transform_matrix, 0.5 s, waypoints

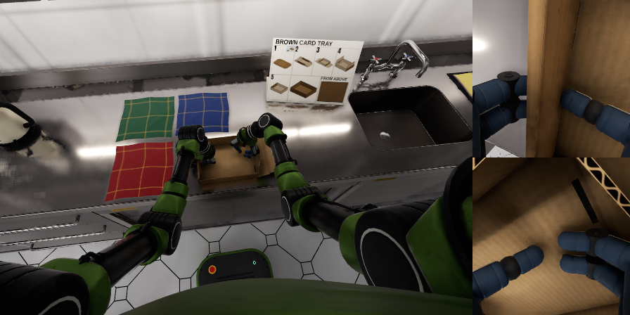R 587 -113 6, -10 16 -98, -47 -88 -10, 12, tips 0 -15 130, 12 14 131, -12 14 130. L 555 96 10, 1 35 -93, 0 -93 -36, 10, tips 0 16 128, 12 -11 128, -12 -11 128. Base. Camera 98 -10 873, 48 -7 -88, -15 -99 0
right matrix: 0.877 -0.470 -0.102 0.587 -0.452 -0.877 0.162 -0.113 -0.166 -0.096 -0.981 0.006; gripper: 0.012; thumb: 0.000 -0.015 0.130; index: 0.012 0.014 0.131; middle: -0.012 0.014 0.130
left matrix: 1.000 -0.004 0.005 0.555 -0.006 -0.935 0.355 0.096 0.003 -0.355 -0.935 0.010; gripper: 0.010; thumb: 0.000 0.016 0.128; index: 0.012 -0.011 0.128; middle: -0.012 -0.011 0.128
base: 0.000 0.000 0.000

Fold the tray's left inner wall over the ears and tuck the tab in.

right matrix: 0.877 -0.467 -0.114 0.586 -0.447 -0.879 0.164 -0.112 -0.177 -0.093 -0.980 0.000; gripper: 0.015; index: 0.012 0.021 0.135
left matrix: 1.000 -0.006 0.000 0.555 -0.006 -0.974 0.228 0.094 -0.002 -0.228 -0.974 0.026; gripper: 0.008; thumb: 0.000 0.014 0.128; index: 0.012 -0.010 0.128
